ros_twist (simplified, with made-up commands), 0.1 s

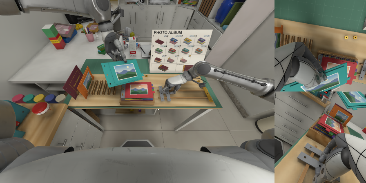R 470 -207 24, -12 13 -98, 2 99 13, 6, tips 17 35 122, 18 66 124, 7 48 72, -11 45 64. L 534 68 237, -59 -58 -56, -34 -45 83, 0, tips 17 -44 134, 18 -59 135, 7 -48 68, -11 -46 60. Base. Head 0 55. Camera 127 0 541, 57 0 -82, 0 -100 0

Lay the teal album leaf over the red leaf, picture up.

right_twist: {linear: {x: 0.000, y: 0.000, z: 0.000}, angular: {x: 0.00, y: 0.00, z: 0.00}}
right_gripper: {position: 0.000}
right_thumb: {thumb_x: 0.000, thumb_y: 0.017, thumb_z: -0.002}
right_index: {index_x: 0.006, index_y: -0.010, index_z: -0.003}
right_middle: {middle_x: 0.000, middle_y: 0.000, middle_z: 0.000}
right_ring: {ring_x: 0.000, ring_y: 0.000, ring_z: 0.000}
left_twist: {linear: {x: -0.007, y: -0.136, z: -0.086}, angular: {x: -0.68, y: 0.63, z: -0.66}}
left_gripper: {position: 0.000}
left_thumb: {thumb_x: 0.000, thumb_y: 0.000, thumb_z: 0.000}
left_index: {index_x: 0.000, index_y: 0.000, index_z: 0.000}
left_middle: {middle_x: 0.000, middle_y: 0.000, middle_z: 0.000}
left_ring: {ring_x: 0.000, ring_y: 0.000, ring_z: 0.000}
cmd_vel: {linear: {x: 0.000, y: 0.000}, angular: {z: 0.00}}
head: {pan: 0.00, tilt: 0.00}
